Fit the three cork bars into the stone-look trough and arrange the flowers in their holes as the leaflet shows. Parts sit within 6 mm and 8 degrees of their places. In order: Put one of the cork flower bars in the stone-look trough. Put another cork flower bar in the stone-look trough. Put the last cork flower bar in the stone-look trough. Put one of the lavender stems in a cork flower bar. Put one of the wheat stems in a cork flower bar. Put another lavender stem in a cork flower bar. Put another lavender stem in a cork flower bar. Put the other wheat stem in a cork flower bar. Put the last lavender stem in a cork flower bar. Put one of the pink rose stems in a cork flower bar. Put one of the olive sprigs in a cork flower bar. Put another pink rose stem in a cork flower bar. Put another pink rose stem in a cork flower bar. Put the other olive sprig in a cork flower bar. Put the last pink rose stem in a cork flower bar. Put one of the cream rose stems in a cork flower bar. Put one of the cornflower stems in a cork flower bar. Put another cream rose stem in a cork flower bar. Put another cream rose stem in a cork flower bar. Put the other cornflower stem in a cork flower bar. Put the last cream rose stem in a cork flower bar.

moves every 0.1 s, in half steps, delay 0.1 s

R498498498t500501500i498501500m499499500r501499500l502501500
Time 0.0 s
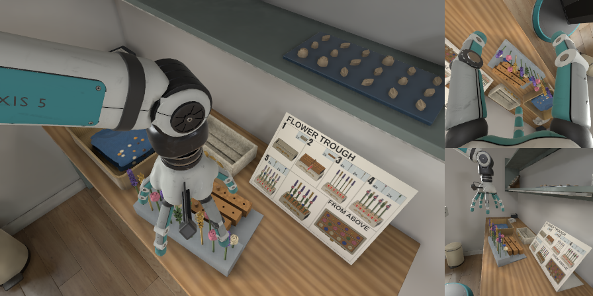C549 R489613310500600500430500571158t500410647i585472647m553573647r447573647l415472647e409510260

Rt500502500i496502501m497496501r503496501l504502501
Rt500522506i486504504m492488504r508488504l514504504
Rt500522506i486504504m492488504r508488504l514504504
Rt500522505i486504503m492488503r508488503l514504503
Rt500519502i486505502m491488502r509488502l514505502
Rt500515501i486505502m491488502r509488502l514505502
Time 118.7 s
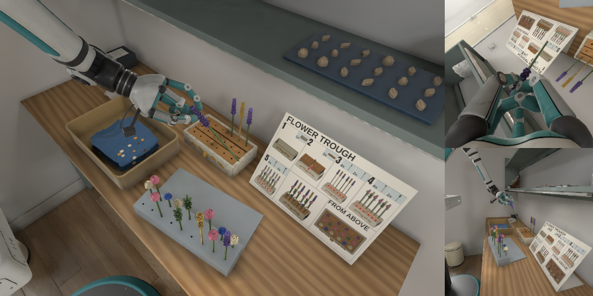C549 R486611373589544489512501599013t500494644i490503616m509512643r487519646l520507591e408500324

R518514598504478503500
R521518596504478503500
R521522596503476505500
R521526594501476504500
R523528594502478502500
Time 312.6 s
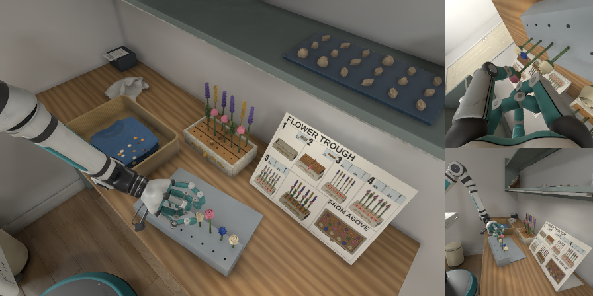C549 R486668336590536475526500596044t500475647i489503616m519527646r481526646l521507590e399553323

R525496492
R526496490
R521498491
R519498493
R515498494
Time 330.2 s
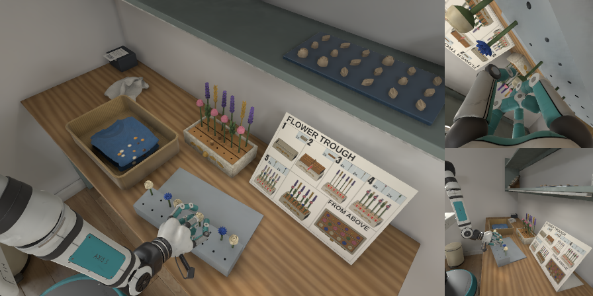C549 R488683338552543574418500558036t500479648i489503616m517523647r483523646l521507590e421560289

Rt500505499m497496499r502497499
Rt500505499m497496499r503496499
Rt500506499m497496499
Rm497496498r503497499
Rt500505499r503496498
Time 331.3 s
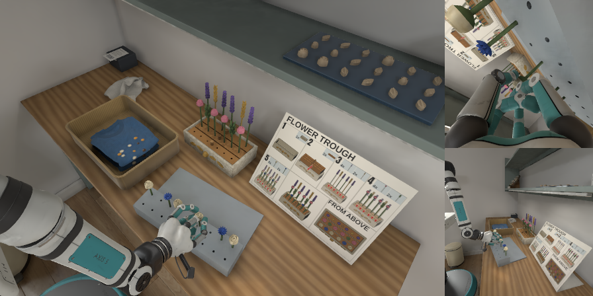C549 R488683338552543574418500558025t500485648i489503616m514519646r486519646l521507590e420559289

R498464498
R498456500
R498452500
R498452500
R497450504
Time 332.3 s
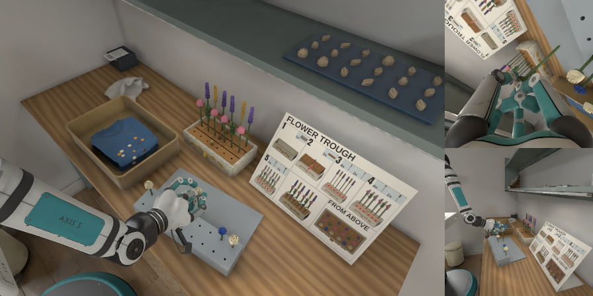C549 R487658351552544573419498559025t500485648i489503616m514519646r486519646l521507590e400544295

R486472597
R488476599
R486480599
R486482599
R486486601
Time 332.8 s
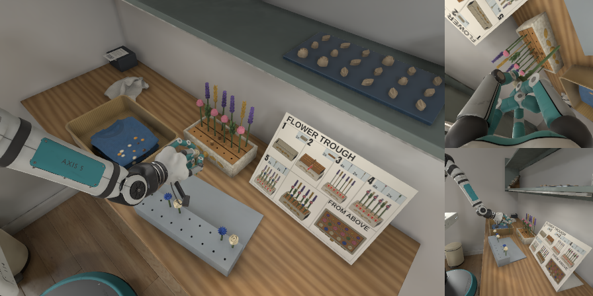C549 R484652379552544573419497559025t500485648i489503616m514519646r486519646l521507590e395544306

R486490601
R486492599500502500500
R486494599
R486498599
R486502599
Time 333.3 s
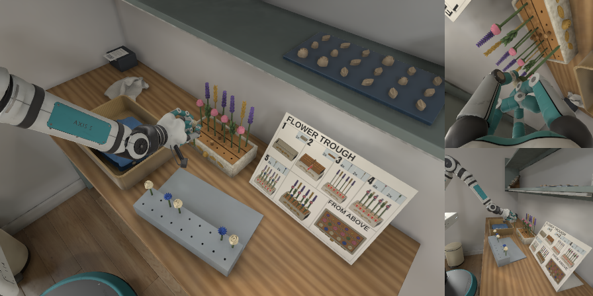C549 R481650405553544573420497560025t500485648i489503616m514519646r486519646l521507590e395547316

R486506599
R486514597
R487522589
R490530567
R494534544
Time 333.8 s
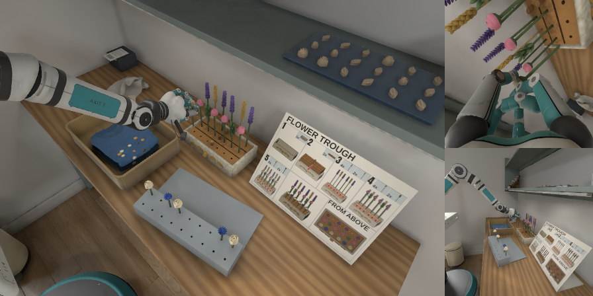C549 R477655435553544573420497560025t500485648i489503616m514519646r486519646l521507590e397558333

R497534518
R500532502
R501530496
R501524496
R499514496500498500500
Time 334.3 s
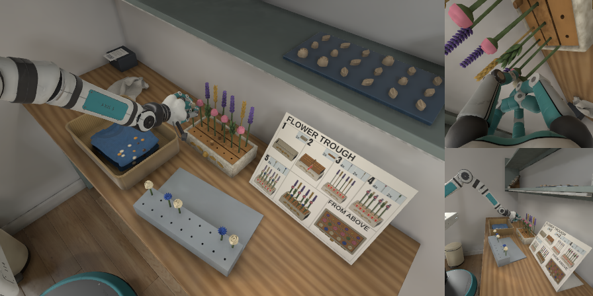C549 R476664439553544573420497560025t500485648i489503616m514519646r486519646l521507590e399563337

hold
R500498498
hold
hold
hold
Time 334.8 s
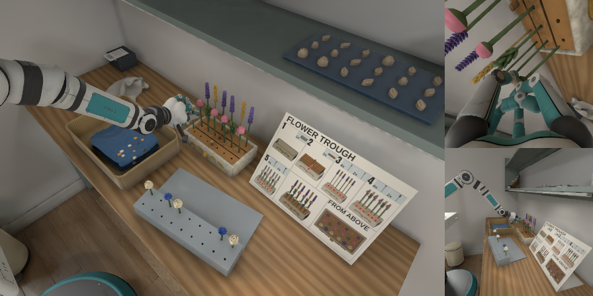C549 R476666439552544573419497559025t500485648i489503616m514519646r486519646l521507590e400564338

hold
hold
R501498494
hold
R501496496
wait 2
R503502496
R505508497
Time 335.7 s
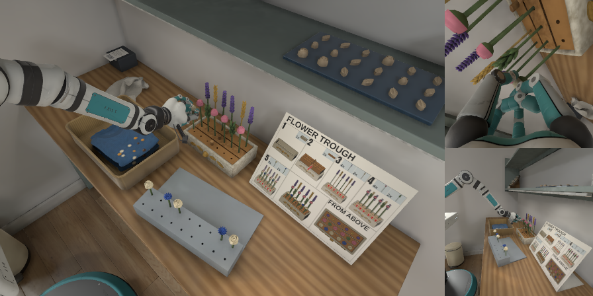C549 R476666439552544573419497559025t500485648i489503616m514519646r486519646l521507590e400564338

R504508499
R502506498
R501504496
R499504496
R498506498
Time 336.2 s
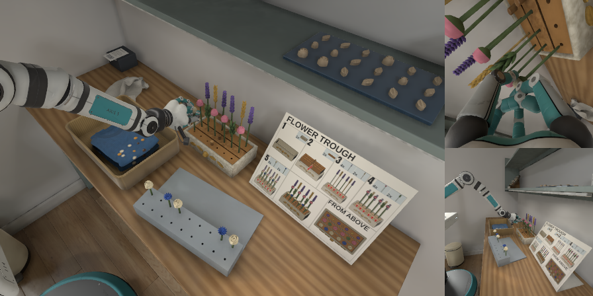C549 R477668439552544573419497559025t500485648i489503616m514519646r486519646l521507590e401566339

R500504498
hold
hold
R499498496
hold
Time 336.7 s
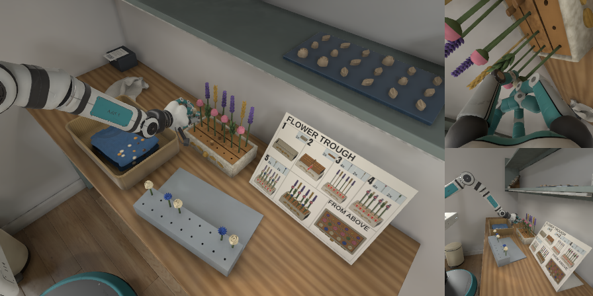C549 R477669439552544573419497559025t500485648i489503616m514519646r486519646l521507590e401566339

hold
R500498498
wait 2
R499502496500500498500
R497508495
R496514497502500498500
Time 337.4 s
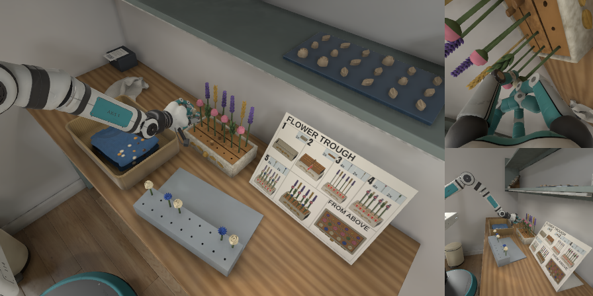C549 R477671439552544573419498559025t500485648i489503616m514519646r486519646l521507590e401567340

R496514497503500496500
R498518498
R498520498
R499522496
R501518496
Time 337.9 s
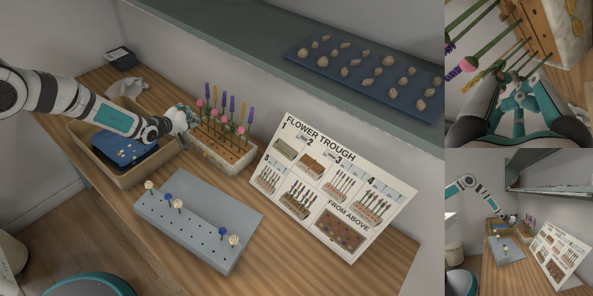C549 R476676439553542574419499559025t500485648i489503616m514519646r486519646l521507590e403571342

R500514498
R500510498
R500506498
hold
hold
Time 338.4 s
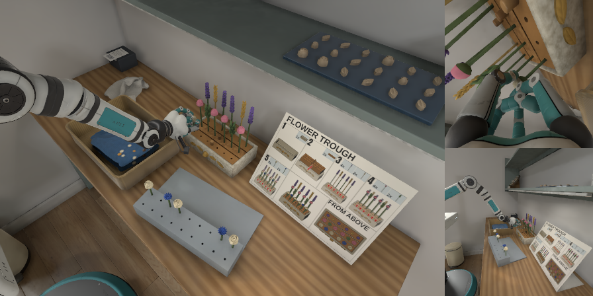C549 R476680439553542574419499559025t500485648i489503616m514519646r486519646l521507590e404573343

R498498498
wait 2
R501498496t500496500m502502500r498502500
hold
Rt500496500m501502500
Rt500495500m502503500r498503500
hold
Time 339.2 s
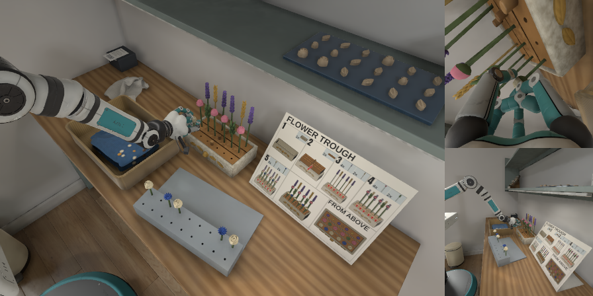C549 R476680439553542574419499559031t500482648i489503616m515521646r485521646l521507590e404573343

Rt500496500r499502501
Rt500495500m500500501
Rt500495500
Rt500498499
Rt500501499
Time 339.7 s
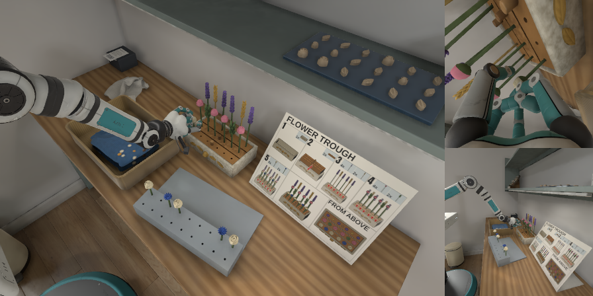C549 R476680439553542574419499559040t500474648i489503616m517523647r483523647l521507590e404573343

Rt500502499
hold
R499498496t500501499
R490498482
R480496469
R475494462
R474492458502500498500
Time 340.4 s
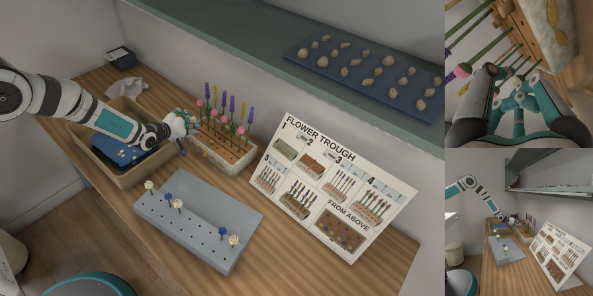C549 R473679434553542574419499559038t500476646i489503616m517523647r483523647l521507590e402570341

R477484446503500496500
R482474431503498494500
R488464415505498491500
R494462404506498489500
R498464399506498489500
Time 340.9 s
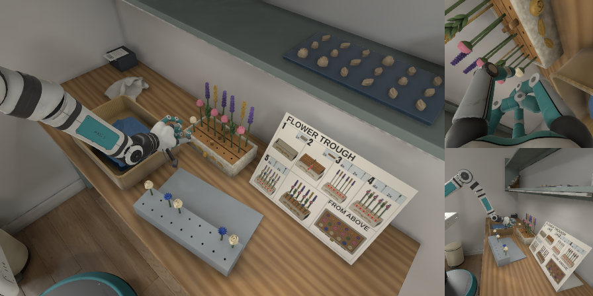C549 R468674419554538575419501558038t500476646i489503616m517523647r483523647l521507590e401562334

R502466399506498489500
R507470398507500491500
R509474396507502493500
R511478396509504495500
R513482397510506497500
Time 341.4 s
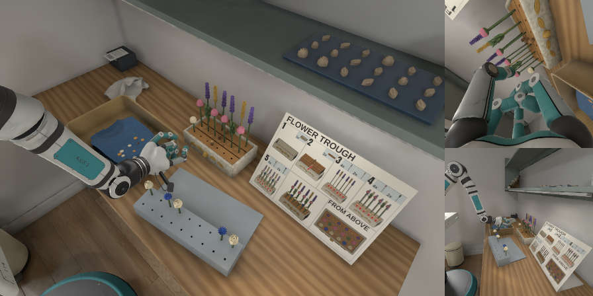C549 R469665388557527577419505558038t500476646i489503616m517523647r483523647l521507590e403552316

R513490397510508499500
R515494395510510501500
R517500395508510503500
R519506398508512503500
R521514398505514505500
